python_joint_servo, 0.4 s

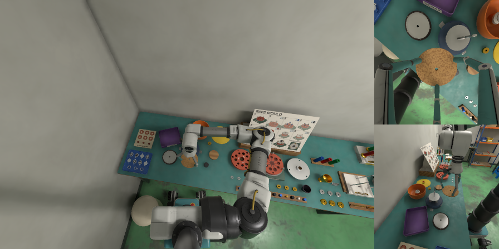R joints 74 31 -95 112 -108 83 -14, 361 -19 167, 0 0 -100, 13 -99 0, 98, tips 0 -52 199, 49 29 199, -48 29 200. Torso joints 488. Base. Camera 42 -6 1226, 48 0 -88, -1 -100 0
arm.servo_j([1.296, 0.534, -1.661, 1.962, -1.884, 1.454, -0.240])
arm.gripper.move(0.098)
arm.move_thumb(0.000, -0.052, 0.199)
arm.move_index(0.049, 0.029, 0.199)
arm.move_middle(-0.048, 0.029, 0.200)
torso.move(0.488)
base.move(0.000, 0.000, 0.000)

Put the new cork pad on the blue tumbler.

arm.servo_j([1.401, 0.534, -1.595, 1.743, -1.737, 1.487, -0.665])
arm.gripper.move(0.083)
arm.move_thumb(0.000, -0.016, 0.193)
arm.move_index(0.003, 0.002, 0.188)
arm.move_middle(-0.002, 0.001, 0.189)
